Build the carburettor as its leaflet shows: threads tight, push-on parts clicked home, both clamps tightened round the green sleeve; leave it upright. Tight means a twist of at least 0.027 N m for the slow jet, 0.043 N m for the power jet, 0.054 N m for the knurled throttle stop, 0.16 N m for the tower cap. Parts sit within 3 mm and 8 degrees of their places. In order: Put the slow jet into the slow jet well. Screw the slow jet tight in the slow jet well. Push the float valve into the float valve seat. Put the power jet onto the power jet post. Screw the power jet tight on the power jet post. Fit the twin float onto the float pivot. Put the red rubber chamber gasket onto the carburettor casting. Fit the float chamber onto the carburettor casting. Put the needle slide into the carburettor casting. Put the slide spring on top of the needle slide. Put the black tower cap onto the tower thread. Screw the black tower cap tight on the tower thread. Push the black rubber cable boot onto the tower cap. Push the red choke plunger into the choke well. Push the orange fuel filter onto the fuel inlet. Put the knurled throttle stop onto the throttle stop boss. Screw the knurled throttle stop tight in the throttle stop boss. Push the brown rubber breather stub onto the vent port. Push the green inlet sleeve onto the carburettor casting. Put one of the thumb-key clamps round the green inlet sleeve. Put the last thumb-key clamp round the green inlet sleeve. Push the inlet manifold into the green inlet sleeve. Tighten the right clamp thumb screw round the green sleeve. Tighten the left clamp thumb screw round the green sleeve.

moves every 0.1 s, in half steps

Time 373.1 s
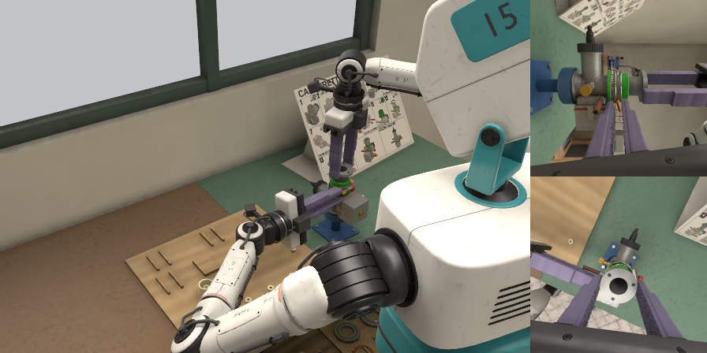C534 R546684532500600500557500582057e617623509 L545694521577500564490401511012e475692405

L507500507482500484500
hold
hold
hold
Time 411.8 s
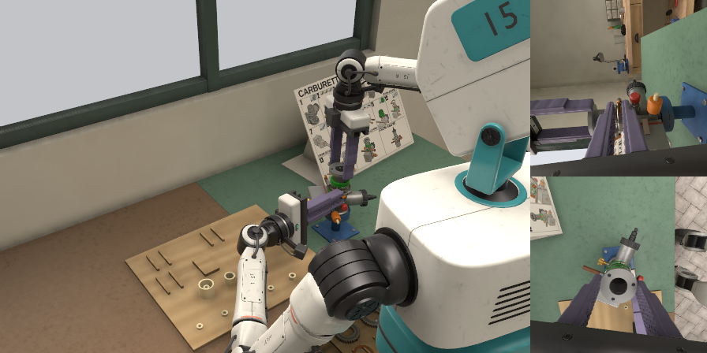C534 R546684532500600499537499407057e617618507 L545695521576500565504600495012e496708404

L490500493450500459500
L497500497429500441500
L500500500421500432500
L500500500419500431500
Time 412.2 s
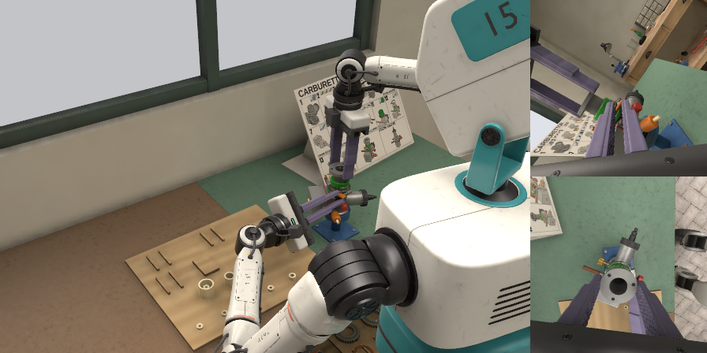C534 R546684532500600499537499407057e617618507 L544695520576500565546570445012e492706402

L500500500421500432500
L500500500419500433500
L500500500418500432500
L500500500419500431500
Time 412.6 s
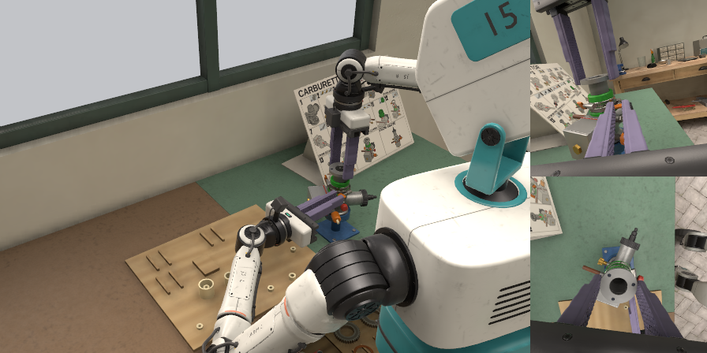C534 R546684532500600499537499407057e617618507 L544695520576500565565506424012e486703402

L500500500419500431500
L499500501419500433500e479484501
L500500500419500433500
L500500500418500432500
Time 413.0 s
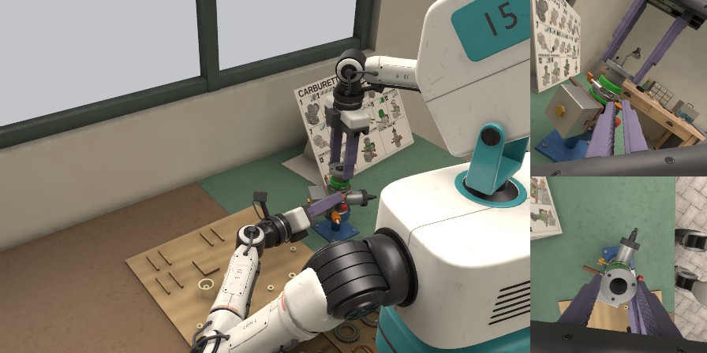C534 R546684532500600499537499407057e617618507 L544695520576500565543425450012e481699402

L500500500419500431500
L501502501423500435500
L506502506442500451500
L510500510462500470500
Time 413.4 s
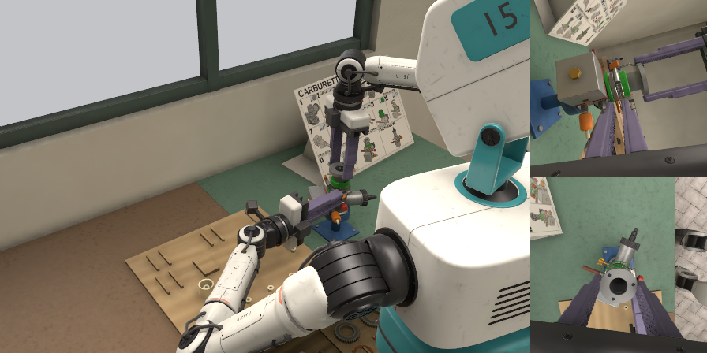C534 R546684532500600499537499407057e617618507 L545696521576500565503400496012e477695404

L508500509480500485500
hold
hold
L500500500501500501488
hold
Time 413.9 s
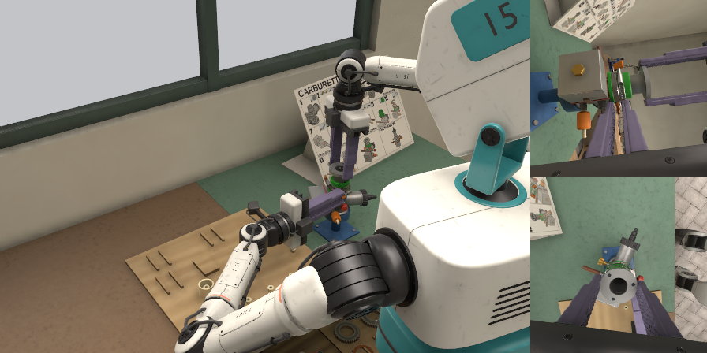C534 R546684532500600499537499407057e617618507 L546695522576500565500400501012e476694405

hold
hold
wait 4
L501500499
hold
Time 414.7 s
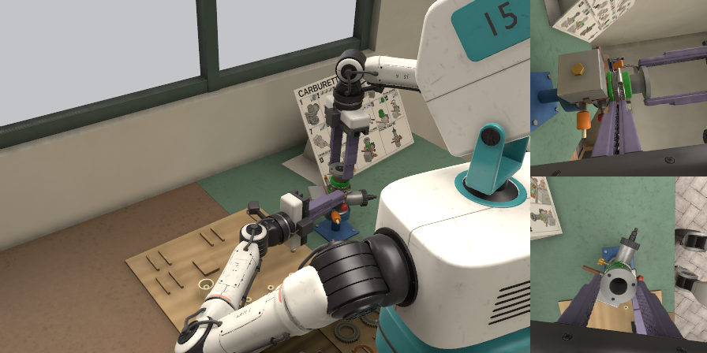C534 R546684532500600499537499407057e617618507 L546695522576500565500400500003e476694405

hold
hold
L504502496513500510500
L507500493528500523500
L507500493552500542500
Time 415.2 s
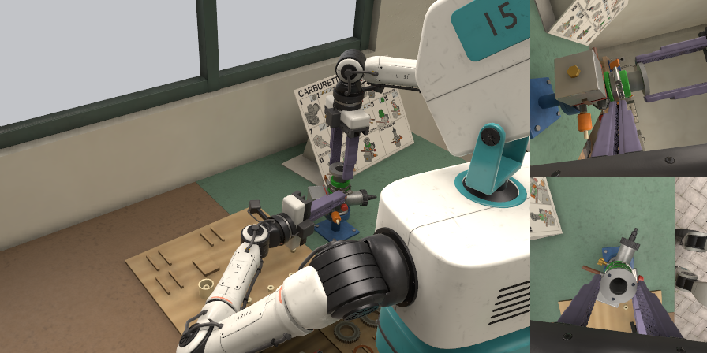C534 R546684531500600499537499407057e617618507 L546696521576500565506400494003e477695404

L507500493571502559500
L506500494579502568500
L506500494581502569500
L504500493581504569500
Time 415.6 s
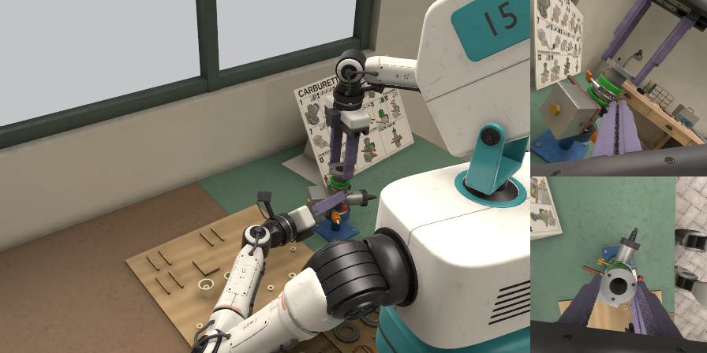C534 R546684531500600500537500407057e617618507 L547695521575500566547429447003e483700403

L504500493581504569500
L504502496581502569500
L504502496581502569500
L504500496582502571500
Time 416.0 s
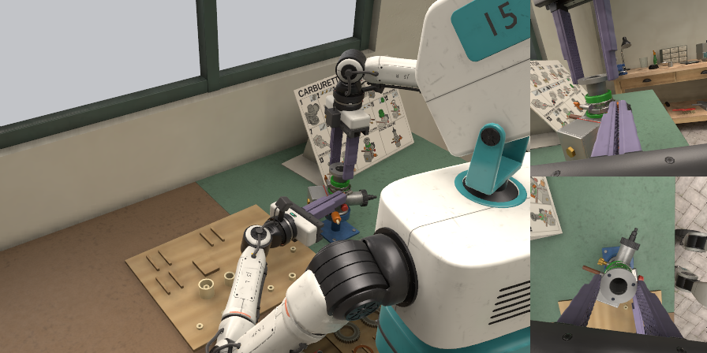C534 R546684531500600500537500407057e617618507 L547695521575500566565512425003e488704402

L503500497582504571500
L503500497581504569500
L503502497582502568500
L503502497582502568500
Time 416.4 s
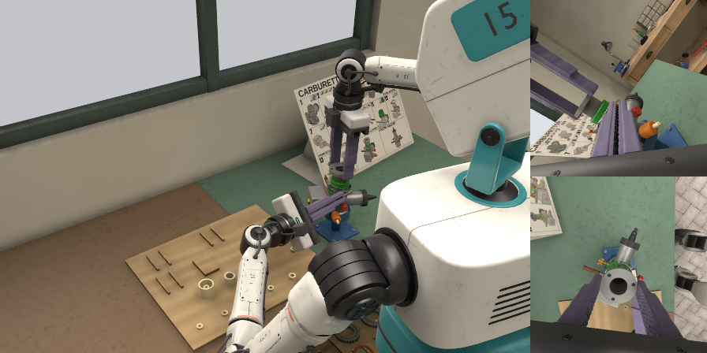C534 R546684531500600499537499407057e617618507 L547695521576500565539581455003e494707402

L503500500578502567500
L500500503560502551500
L497500506536502532510
L496498507518500516509
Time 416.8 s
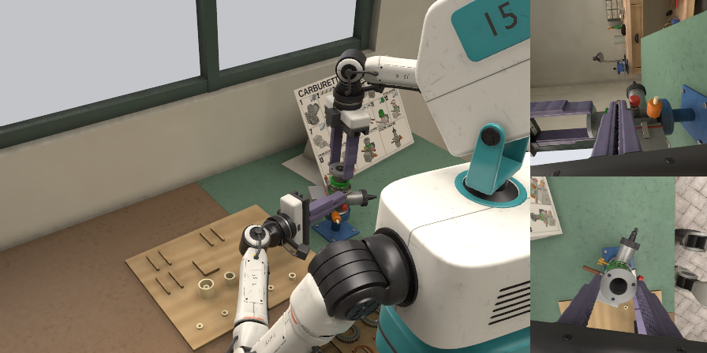C534 R546684532500600499537499407057e617618507 L547696521576500565504600495003e497708404

hold
hold
L499500499497500497500
L494500494486500488500
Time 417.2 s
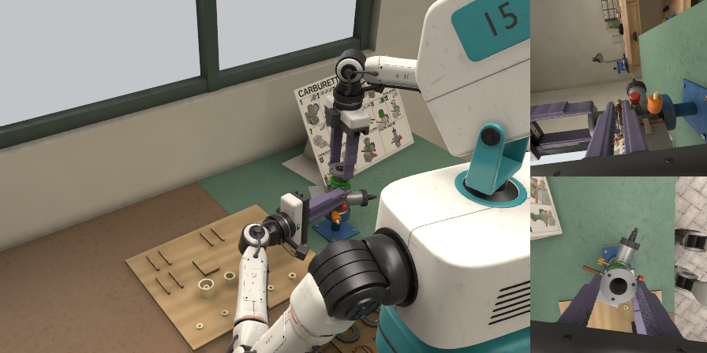C534 R546684532500600499537499407057e617618507 L546695522576500565501600499012e497708404

L489502491472500477500
L490502493450500457500
L497500497429500441500
L500498500422500433500
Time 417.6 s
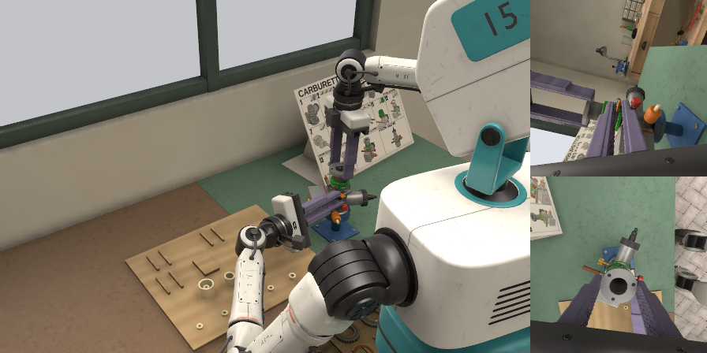C534 R546684532500600500537499407057e617618507 L544695520576500565530588464012e493707402

L500500500421500432500
L500500500419500431500
L499500501419500431500
L500500500418500432500
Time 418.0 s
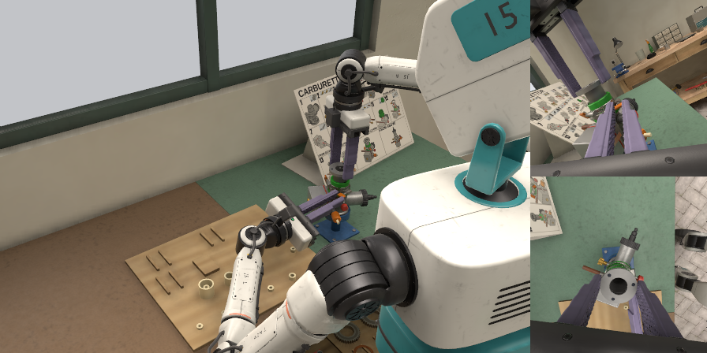C534 R546684532500600500537499407057e617618507 L544695520576500565563526427012e488704402

L500500500418500432500
L500500500421500432500
L499500501421500432500
L499500501419500431500
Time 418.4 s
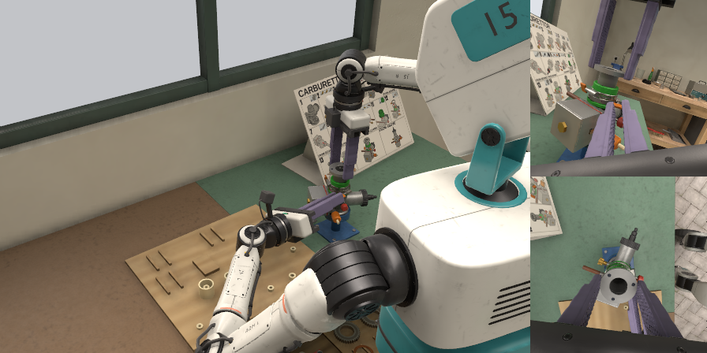C534 R546684532500600500537499407057e617618507 L544695520576500565555448435012e483700402

L500500500418500432500
L500500500419500433500
L500500500423500435500
L507502504442500451500
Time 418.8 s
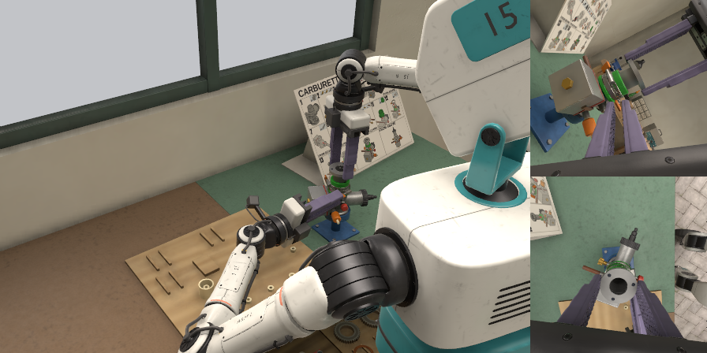C534 R546684532500600500537499407057e617618507 L545695520576500565514402483012e477695403

L511500512462500470500
L508500509482500484500
hold
hold
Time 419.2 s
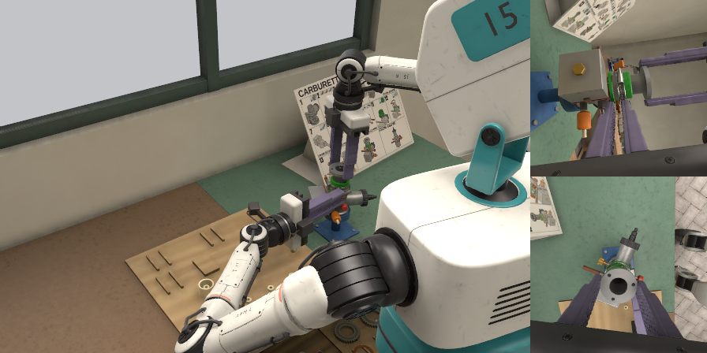C534 R546684532500600499537499407057e617618507 L546696522576500565499400501012e476694405

L500500500501500501488
hold
hold
hold
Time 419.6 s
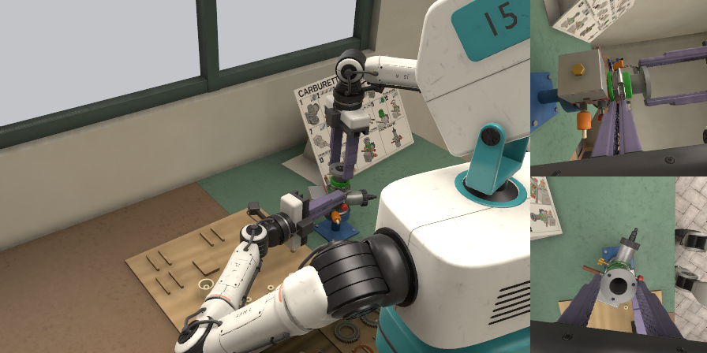C534 R546684532500600499537499407057e617618507 L546695522576500565500400500003e476694405

hold
hold
L503500494511500512500
L506500492528500523500
L506500494552500542500
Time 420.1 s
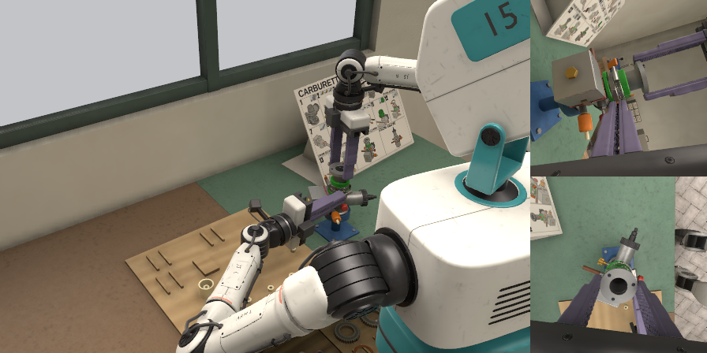C534 R546684532500600499537499407057e617618507 L547696521576500565509401490003e477694404

L504500496571500559500
L504500496579502568500
L503498497581502569500
L503500497581502569500
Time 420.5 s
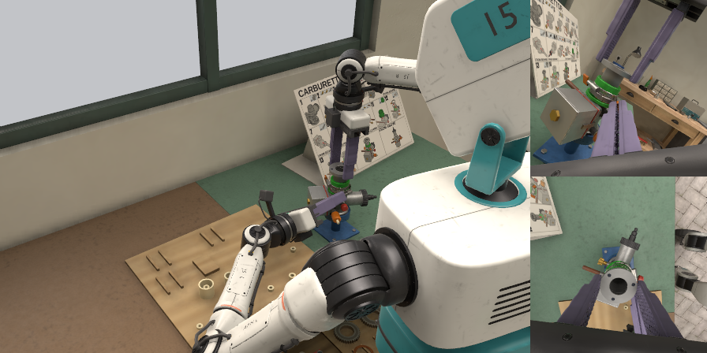C534 R546684532500600500537500407057e617618507 L547695521575501566555445437003e482699403

L503500497582502568500
L503500497582502568500
L504500496581502569500
L504498496581502569500
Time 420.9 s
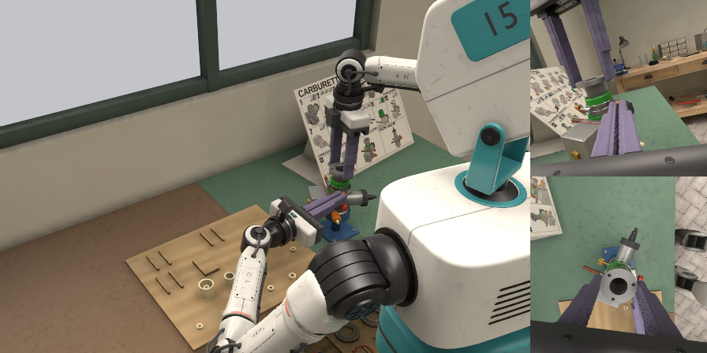C534 R546684531500600500537500407057e617618507 L547696521575500566565513425003e488704403

L504498496581502569500
L504500496582504568500
L504500496582504568500
L504498496581502569500
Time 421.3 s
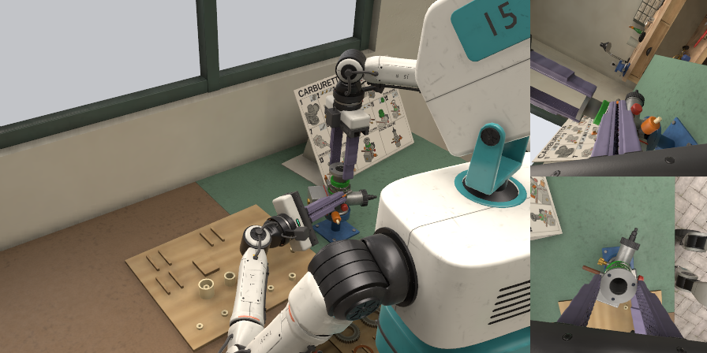C534 R546684531500600500537499407057e617618507 L546696521575500566533586462003e494707403

L504498496578502567500
L500500500560504551500
L499500504538504530510
L499498504518502516509
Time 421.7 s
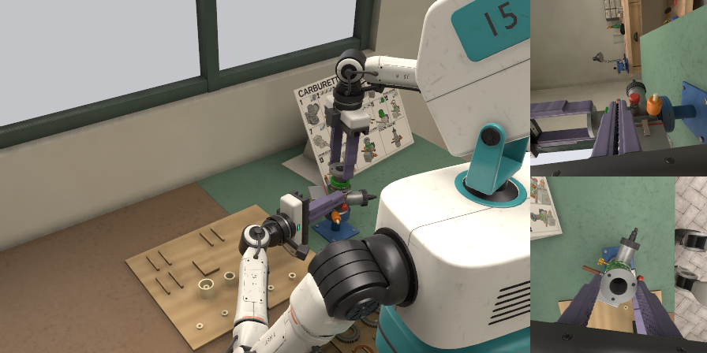C534 R546684532500600499537499407057e617618507 L546696522576500565502600497003e497708404

hold
hold
hold
hold
L497500500497500497500
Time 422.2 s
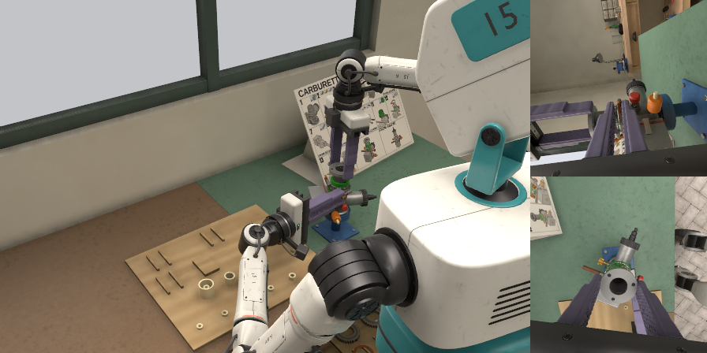C534 R546684532500600499537499407057e617618507 L546695522576500565500600499012e496708404

L493500496489500488500
L489500491474500478500
L493502493448500458500
L497500497429500441500
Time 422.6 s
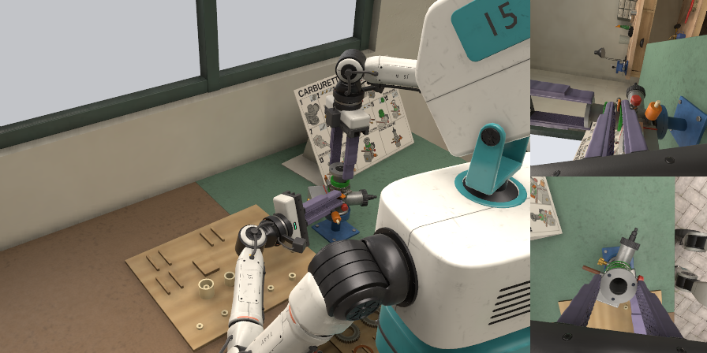C534 R546684532500600499537499407057e617618507 L544696521576501565519596477012e494707403

L500500500421500432500
L500500500419500431500
L500500500419500431500
L499500501421500432500
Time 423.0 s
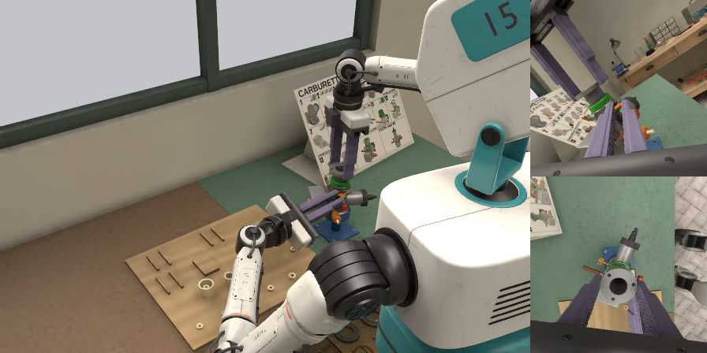C534 R546684532500600499537499407057e617618507 L545695520576500565560536429012e489705402

L499500501419500433500
L500500500418500432500
L500500500419500431500
L500500500419500431500
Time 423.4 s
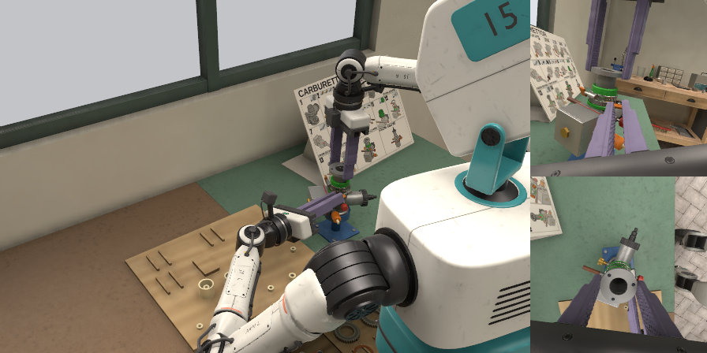C534 R546684532500600499537499407057e617618507 L544695521576500565558457431012e484701403

L500502500419500433500
L500500500419500433500
L500500500419500431500
L500500500423500435500
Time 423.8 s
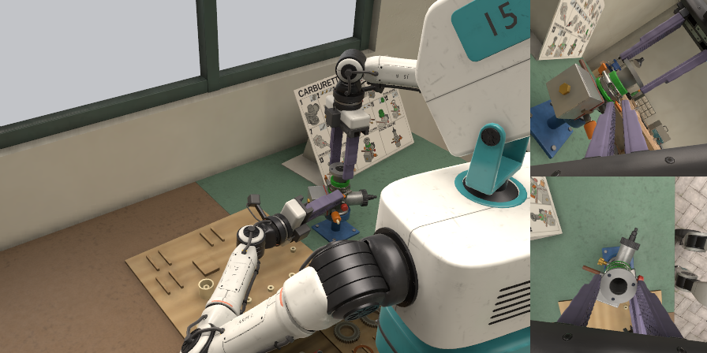C534 R546684532500600499537499407057e617618507 L545696520576500565520405476012e478696403

L506502506442500451500
L510500510462500470500
L508500509480500485500
hold
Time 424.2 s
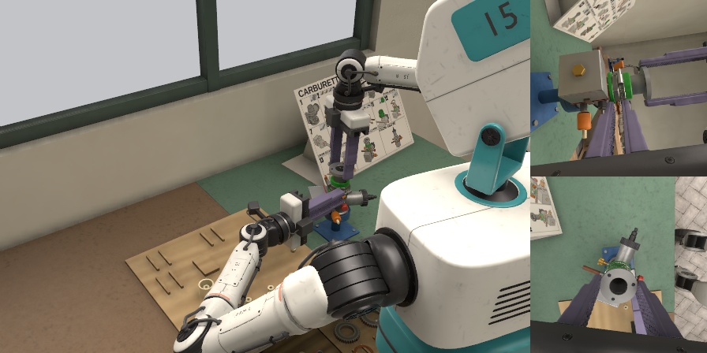C534 R546684532500600499537499407057e617618507 L546696522576500565499400501012e476693406

L500500500
L500500500501500501488
L500500500
hold
hold
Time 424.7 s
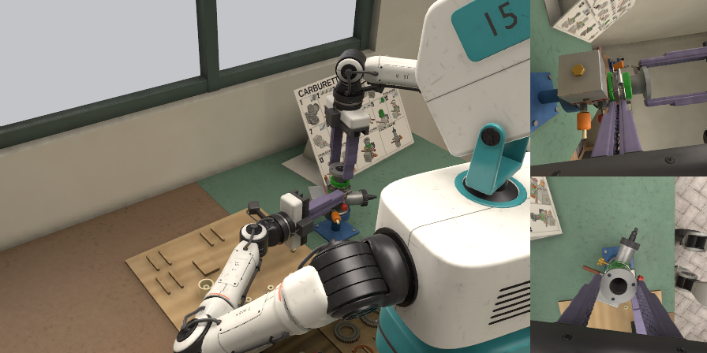C534 R546684532500600499537499407057e617618507 L546695522576500565500400501003e476693406

hold
hold
L503500494513500510500
L506500492528500523500
L506500494552500542500
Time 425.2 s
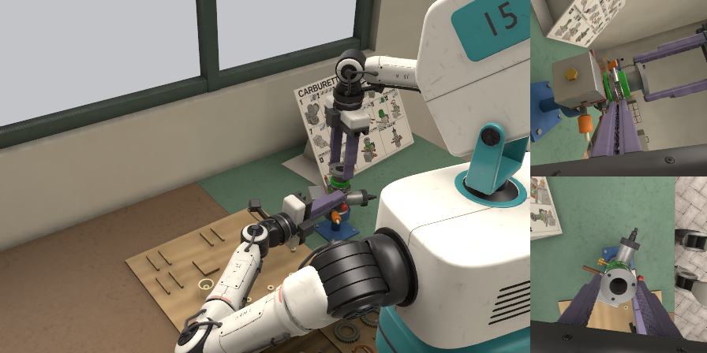C534 R546684531500600500537499407057e617618507 L546695522576500566513402486003e477694405

L506500494571502559500
L506500494579502568500
L506500494581502569500
L504500496581502569500
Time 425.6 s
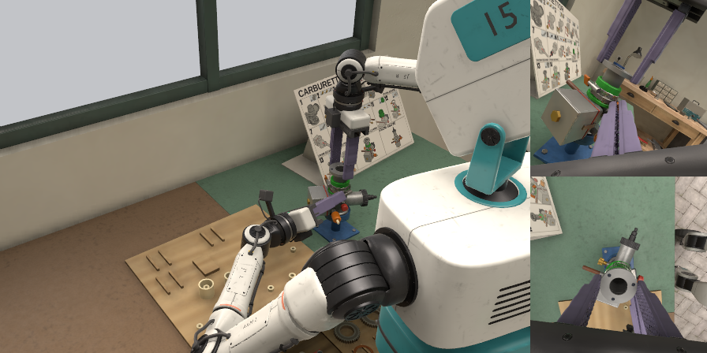C534 R546684531500600500537500407057e617618507 L546695521575500566555445438003e482699403

L504500496582504568500
L504502496582504568500
L504502496581502569500
L504500496581502569500
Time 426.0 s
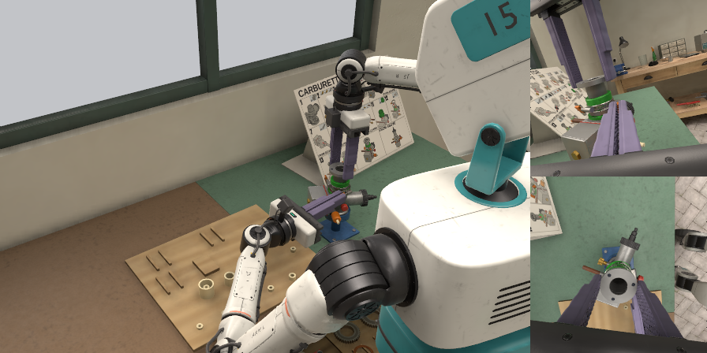C534 R546684531500600500537500407057e617618507 L546695521575500566564522426003e488704403

L503500497581502569500
L503500497582502571500
L503500497583502570500
L503502497582502568500
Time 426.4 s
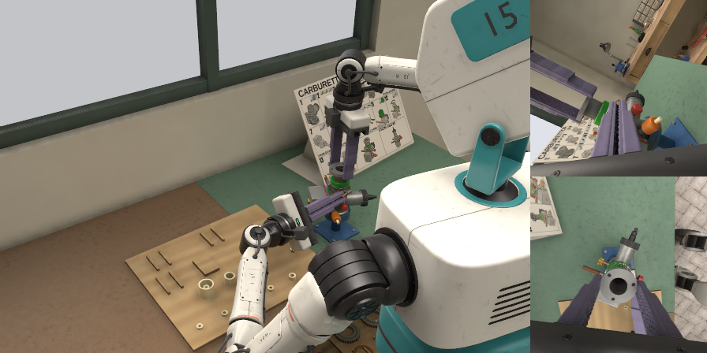C534 R546684531500600499537499407057e617618507 L546696521576500565533587462003e493707403

L503500500577502565500
L500500503558502549500
L497500506536502532510
L497498506518500516509
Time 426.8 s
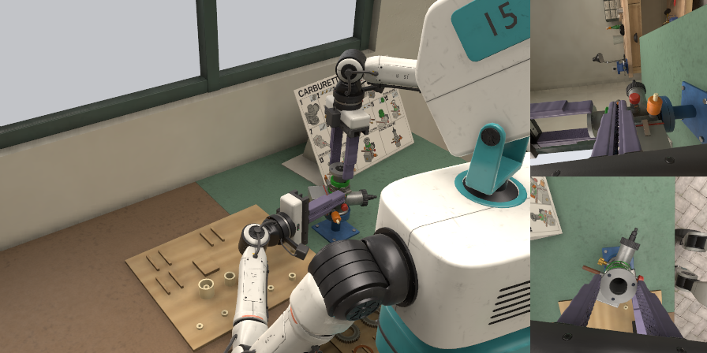C534 R546684532500600499537499407057e617618507 L546696522576501565501600498003e496708404

hold
L499500501
L497502500497500497500
L493500496487500490500
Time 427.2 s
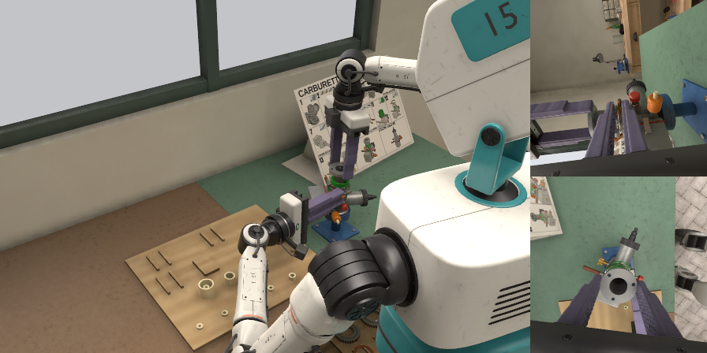C534 R546684532500600500537500407057e617618507 L546695522576500565501600499012e496708404

L489500491472500477500
L492500491450500457500
L497500497429500441500
L500500500422500433500
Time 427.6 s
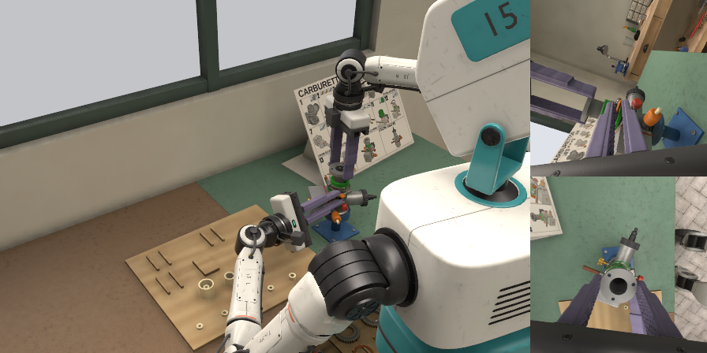C534 R546684532500600500537500407057e617618507 L544695521576500565536583457012e493707403

L500500500421500432500
L500502500418500432500
L499500501418500432500
L500500500419500431500
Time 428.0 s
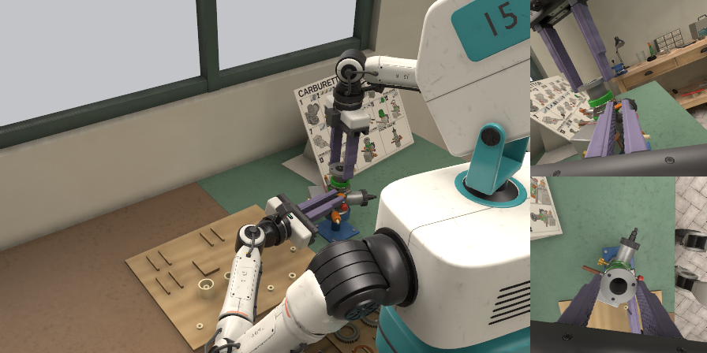C534 R546684532500600500537500407057e617618507 L544695521576500565564516425012e488703402

L500500500419500431500
L500500500419500433500
L500500500419500433500
L500500500419500431500
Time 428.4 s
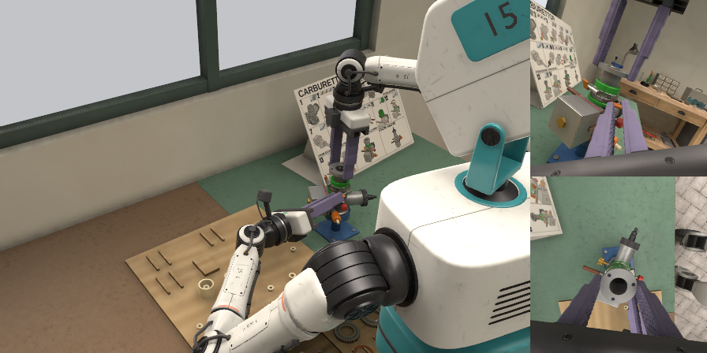C534 R546684532500600500537500407057e617618507 L544695521576500565552440439012e482699403

L500500500419500431500
L500502500419500433500
L500500500422500436500
L504500504442500451500
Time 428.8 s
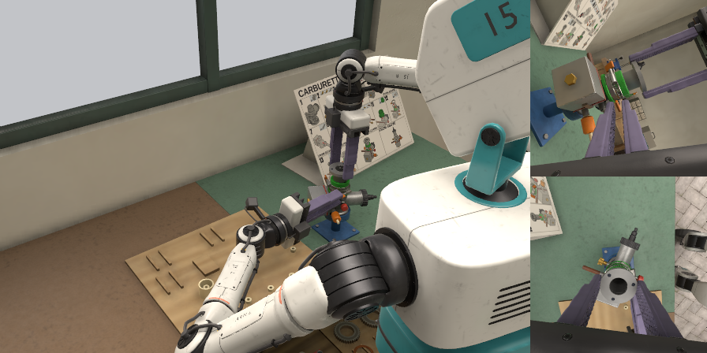C534 R546684532500600500537500407057e617618507 L544695521576500565510401489012e477694404

L510500510464500468500
L508500509482500484500
hold
hold
L499500499501500501488
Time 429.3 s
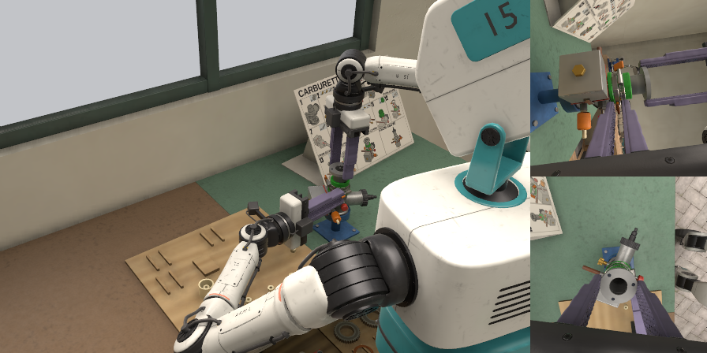C534 R546684532500600500537500407057e617618507 L546695522576500565499400501012e476693406

hold
hold
hold
hold
hold
